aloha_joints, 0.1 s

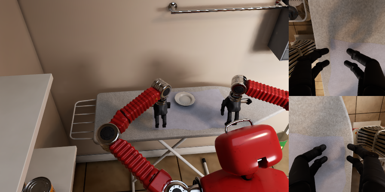R joints 113 34 -85 101 102 -99 -110, 521 -126 923, 0 1 -100, -100 4 0, 54, tips 18 -35 147, 18 35 147, -18 35 147, -18 -35 147. L joints 112 48 -84 101 -80 102 53, 534 238 923, 0 0 -100, 100 -4 0, 44, tips 19 32 146, 18 -28 145, -18 -28 146, -18 28 145. Torso joints 270. Camera -333 380 1944, 72 -5 -69, -8 -100 -1
[1.946, 0.829, -1.462, 1.765, -1.398, 1.779, 0.922, 0.35, 0.019, 0.032, 0.146, 0.018, -0.028, 0.145, -0.018, -0.028, 0.146, -0.018, 0.028, 0.145, 1.966, 0.591, -1.482, 1.756, 1.778, -1.731, -1.915, 0.43, 0.018, -0.035, 0.147, 0.018, 0.035, 0.147, -0.018, 0.035, 0.147, -0.018, -0.035, 0.147, 0.270]

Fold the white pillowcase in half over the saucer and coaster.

[1.928, 0.823, -1.471, 1.767, -1.415, 1.764, 0.925, 0.42, 0.019, 0.035, 0.146, 0.018, -0.034, 0.147, -0.018, -0.034, 0.147, -0.018, 0.034, 0.146, 1.948, 0.595, -1.492, 1.767, 1.757, -1.720, -1.913, 0.43, 0.018, -0.035, 0.147, 0.018, 0.035, 0.147, -0.018, 0.035, 0.147, -0.018, -0.035, 0.147, 0.270]
